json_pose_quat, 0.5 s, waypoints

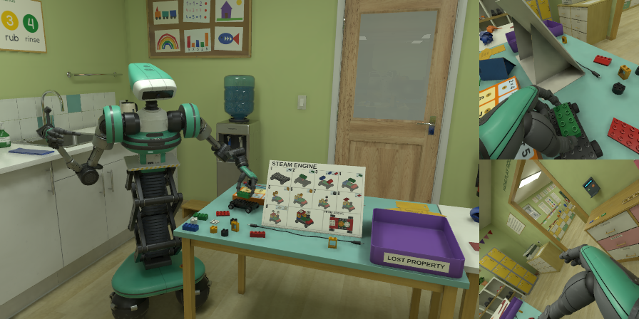R 326 -402 388, 56 82 -9, 82 -57 1, 96, tips 15 -12 123, 21 106 124, 4 106 125, -13 107 122, -28 104 102. L 478 357 81, 23 -35 -91, -83 -56 1, 37, tips 22 -11 125, 20 -83 126, 6 -45 63, -10 -43 56, -22 -42 51. Base. Camera 2024 -366 655, -89 40 -23, 41 91 1
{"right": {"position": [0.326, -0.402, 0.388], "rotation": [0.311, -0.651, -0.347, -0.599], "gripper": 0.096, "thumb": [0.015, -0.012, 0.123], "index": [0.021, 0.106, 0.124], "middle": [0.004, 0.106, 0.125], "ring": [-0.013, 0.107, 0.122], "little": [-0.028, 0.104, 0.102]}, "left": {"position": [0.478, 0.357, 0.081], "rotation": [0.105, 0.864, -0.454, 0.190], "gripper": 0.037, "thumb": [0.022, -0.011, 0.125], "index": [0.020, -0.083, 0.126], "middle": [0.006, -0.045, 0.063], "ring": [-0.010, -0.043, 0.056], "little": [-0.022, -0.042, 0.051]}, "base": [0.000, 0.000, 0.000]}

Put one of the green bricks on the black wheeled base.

{"left": {"position": [0.477, 0.358, 0.068], "rotation": [0.102, 0.868, -0.447, 0.189], "gripper": 0.022, "thumb": [0.023, -0.054, 0.113], "index": [0.020, -0.039, 0.112], "ring": [-0.011, -0.043, 0.056], "little": [-0.021, -0.041, 0.051]}}
